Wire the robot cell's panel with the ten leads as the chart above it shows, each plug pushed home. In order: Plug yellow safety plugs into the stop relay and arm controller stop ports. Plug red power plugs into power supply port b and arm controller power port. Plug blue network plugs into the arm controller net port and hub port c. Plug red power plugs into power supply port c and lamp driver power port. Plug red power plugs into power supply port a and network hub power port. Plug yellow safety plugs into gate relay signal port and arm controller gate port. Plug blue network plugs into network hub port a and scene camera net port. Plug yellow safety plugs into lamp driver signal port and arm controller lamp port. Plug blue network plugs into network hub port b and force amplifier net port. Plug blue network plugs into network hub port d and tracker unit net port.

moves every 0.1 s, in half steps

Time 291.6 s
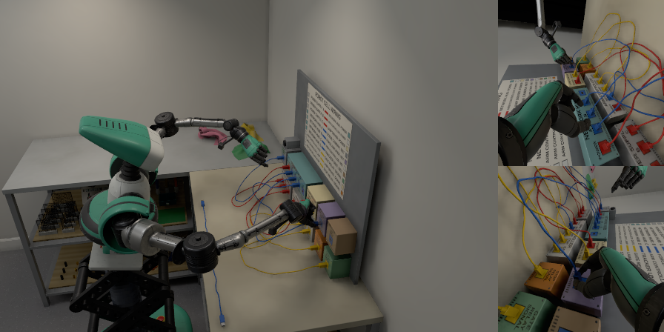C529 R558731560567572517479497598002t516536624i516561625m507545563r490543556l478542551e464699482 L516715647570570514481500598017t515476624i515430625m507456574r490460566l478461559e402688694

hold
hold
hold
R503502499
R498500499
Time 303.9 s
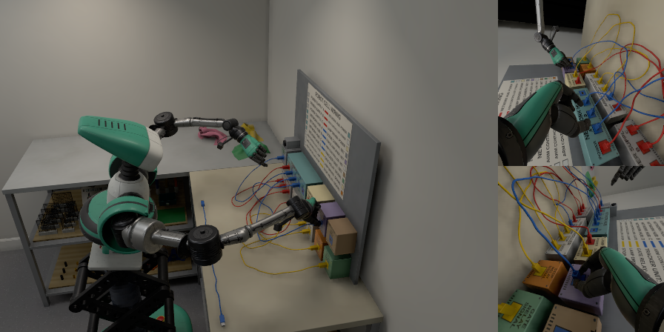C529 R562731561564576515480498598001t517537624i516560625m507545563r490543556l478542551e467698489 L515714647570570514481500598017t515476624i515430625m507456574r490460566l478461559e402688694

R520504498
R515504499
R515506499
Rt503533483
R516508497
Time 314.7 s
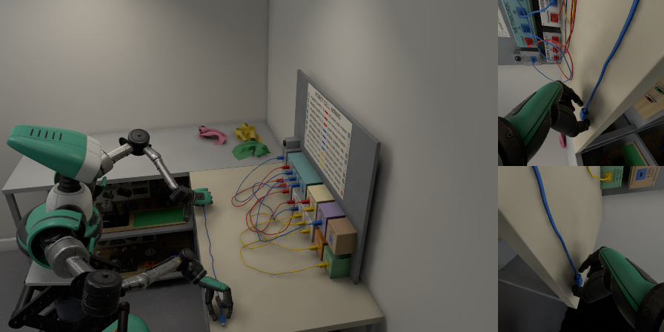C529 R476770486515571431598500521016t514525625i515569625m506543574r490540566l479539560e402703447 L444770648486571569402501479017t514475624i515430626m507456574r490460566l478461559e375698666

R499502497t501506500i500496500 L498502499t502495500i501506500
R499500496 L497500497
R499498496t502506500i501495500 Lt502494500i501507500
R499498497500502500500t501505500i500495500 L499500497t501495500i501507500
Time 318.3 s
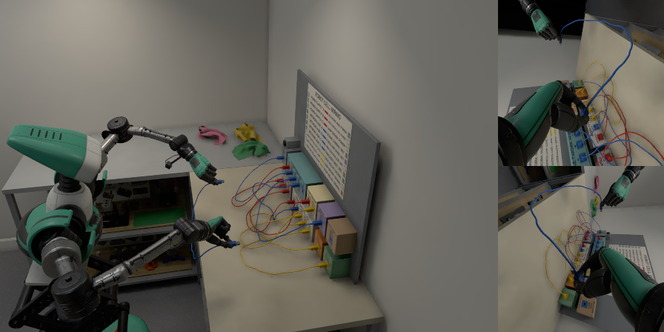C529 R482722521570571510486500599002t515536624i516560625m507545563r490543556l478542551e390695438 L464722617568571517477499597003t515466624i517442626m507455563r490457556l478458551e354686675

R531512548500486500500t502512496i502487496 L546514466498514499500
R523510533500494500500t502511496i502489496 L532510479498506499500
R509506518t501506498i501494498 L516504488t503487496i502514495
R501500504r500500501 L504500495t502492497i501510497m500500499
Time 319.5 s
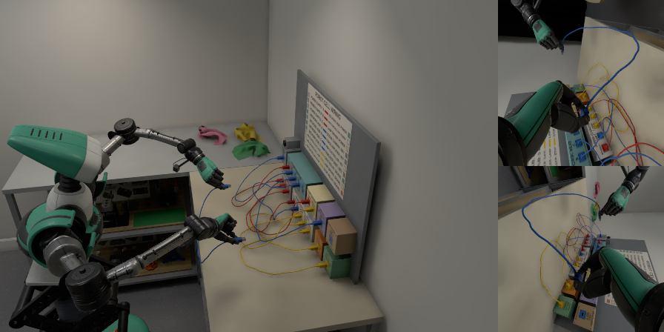C529 R487724527570571513481500598003t515535624i516561625m507545564r490543557l479542552e397694443 L471724612570571513481500598003t516467624i516442626m507456564r490457557l478458552e362687672

L502500501 B514497500
B520496500
Lt500492498 B525495500
B530494500
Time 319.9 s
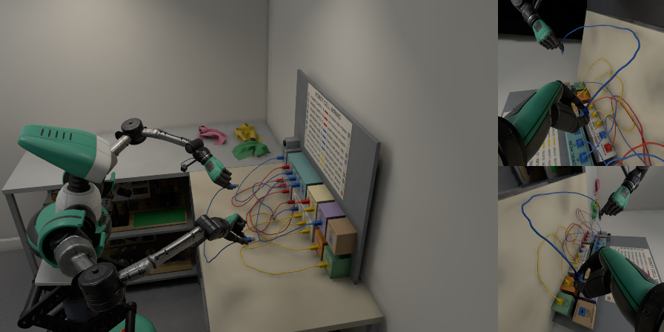C529 R496724527569571513481500598003t515535624i516561625m507545564r490543557l479542552e405694443 L480724613569571513481500598003t516467624i516442626m507456564r490457557l478458552e370687672

B533493500
B536492500
B538492500
B539492500
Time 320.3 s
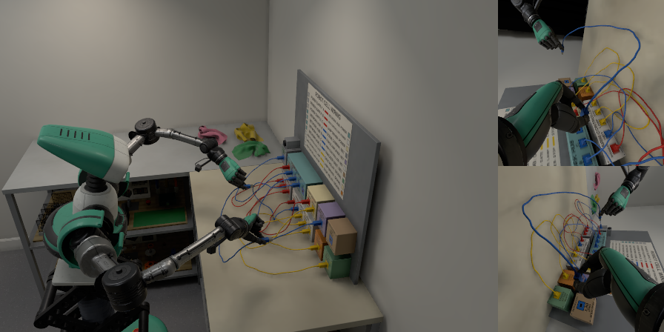C529 R514724527569571513481500598003t515535624i516561625m507545564r490543557l479542552e424694443 L498724613569571513481500598003t516467624i516442626m507456564r490457557l478458552e389687672

B539492500
B538492500
B535493500
B532493500
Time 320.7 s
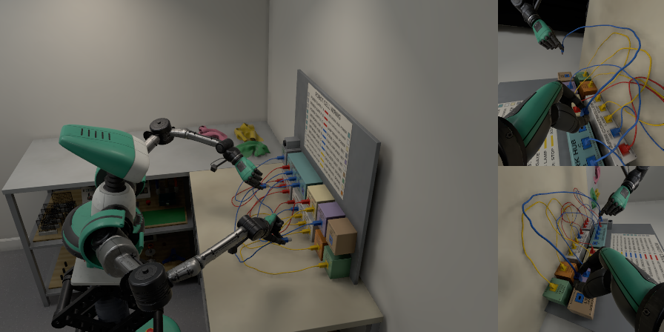C529 R528724527569571513481500598003t515535624i516561625m507545564r490543557l479542552e436694443 L512724613569571513481500598003t516467624i516442626m507456564r490457557l478458552e401687672

B529494500
Lt499492498 B524495501
B518496500
B513497500
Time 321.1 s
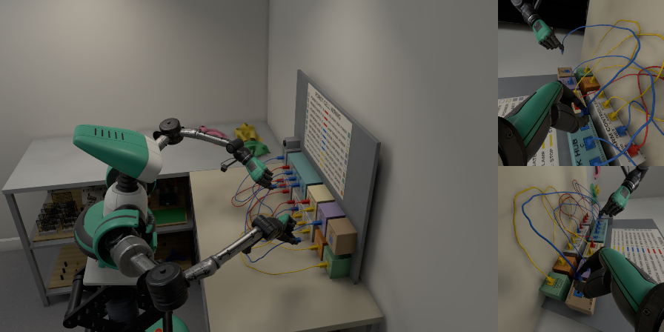C529 R538725527569571513481500598003t515535624i516561625m507545564r490543557l479542552e446694443 L521724613569571513481500598003t515467625i516442626m507456564r490457557l478458552e411687671

B507499500
hold
hold
hold
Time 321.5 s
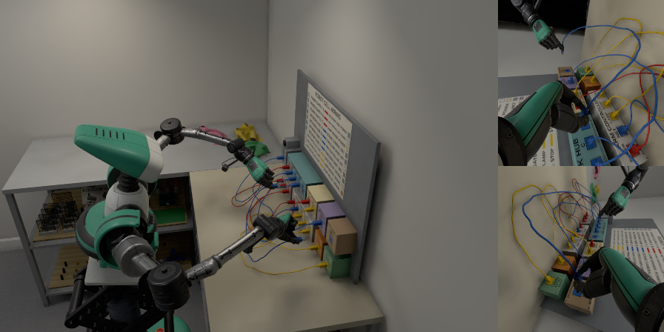C529 R538724527569571513481500598003t515535624i516561625m507545564r490543557l479542552e448694443 L522724613569571513481500598003t515467625i516442626m507456564r490457557l478458552e413687672

hold
hold
hold
hold
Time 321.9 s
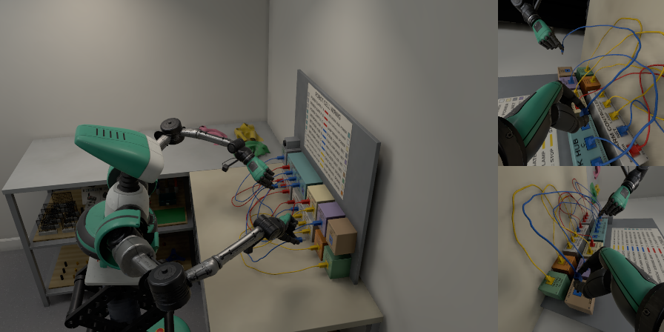C529 R538724527569571513481500598003t515535624i516561625m507545564r490543557l479542552e448694443 L522724613569571513481500598003t515467625i516442626m507456564r490457557l478458552e413687672

Lt501491497
hold
R504500501 L504500499
R511502504 L511504499
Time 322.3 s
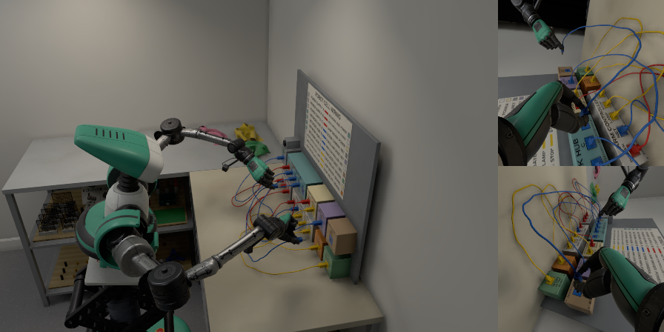C529 R539724527569571513481500598003t515535624i516561625m507545564r490543557l479542552e448693443 L522724613569571513481500598003t515467624i516441626m507456564r490457557l478458552e413687671

R526510510 L528510496
R543518518 L547516496
R562524524 L566524496
R572528525 L575528496
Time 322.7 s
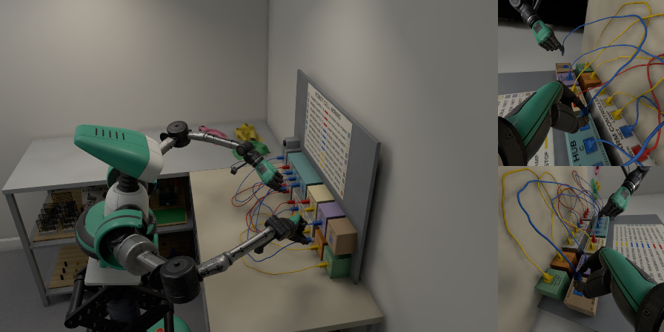C529 R551729532569571513481500598003t515535624i516561625m507545564r490543557l479542552e458694452 L535729612569571513481500598003t515467624i516441626m507456564r490457557l478458552e424690666

R564524522i501492497 L566526498t501490497i501510497e550520468
R548516515t501508498i502490497 L550518501501502498500t502489497i502511497r500500499l500500499e538512472
R525506508t501510497i502489496m500500499r500500499 L527506502t502487496i502513496m500499499e522508484
R508502502t501512496i502488496l500500499 L510500501t502489497i502511497
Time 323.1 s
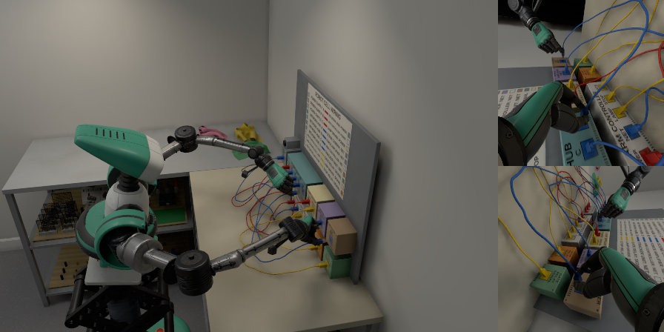C529 R557732534569571513481500598002t515535624i516560625m507545563r490543557l479542552e462695457 L542731612570571513482500598003t515466624i516441626m507455564r490457556l478458551e429692662

R502498501t501507498i501493498 Lt501492498i501508498
hold
Rm500500501l500500501 Li501509497m500501501r500500501l500500501
Rr500500501 Lt501493498
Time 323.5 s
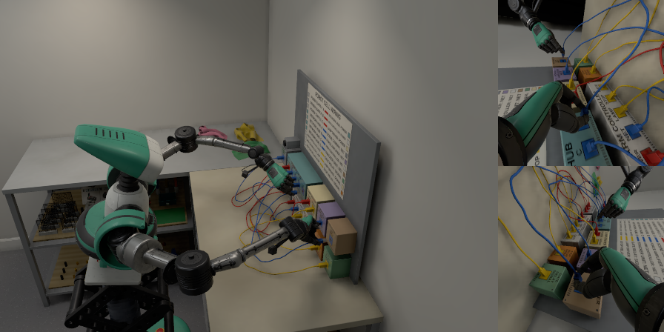C529 R558732534569571513481500598003t515535624i516561625m507545563r490543556l478542551e462695457 L542731612570570513482500598003t515466624i516441626m507455563r490457557l478458551e429692662

Rt500506499i500493498
R505498497 L503500505497502501500
R517498499501498504500 L509500511494504505500
R520498502503496505500 L515500513494504506500
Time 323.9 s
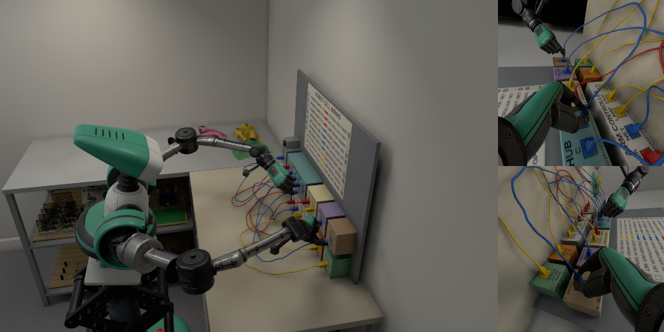C529 R560731534568572514480499598003t514535625i516560625m507545564r490543557l478542552e463696459 L544731613569572510484502599003t516467624i516441626m507456564r490457557l478458552e430694662

R517498505 L516500509
R514498502 L513500504
R511498504 L511496499
R508498501 L506498502
